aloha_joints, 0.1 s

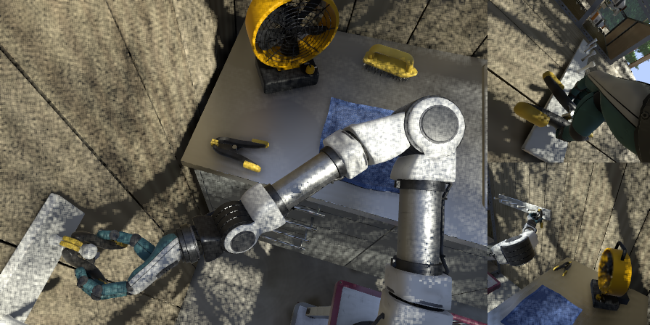R joints -94 -67 -83 135 -41 -21 -123, 813 -112 259, 99 3 17, -3 100 0, 52, tips 15 12 125, 21 80 126, 4 79 125, -13 77 121. Camera 528 -81 810, 17 -43 -89, -95 -31 -3
[-1.640, -1.174, -1.441, 2.363, -0.723, -0.364, -2.150, 0.54, 0.015, 0.012, 0.125, 0.021, 0.080, 0.126, 0.004, 0.079, 0.125, -0.013, 0.077, 0.121]

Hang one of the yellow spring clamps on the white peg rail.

[-1.678, -1.184, -1.465, 2.327, -0.738, -0.361, -2.152, 0.39, 0.016, 0.049, 0.116, 0.020, 0.058, 0.122, 0.004, 0.067, 0.122, -0.012, 0.071, 0.121]
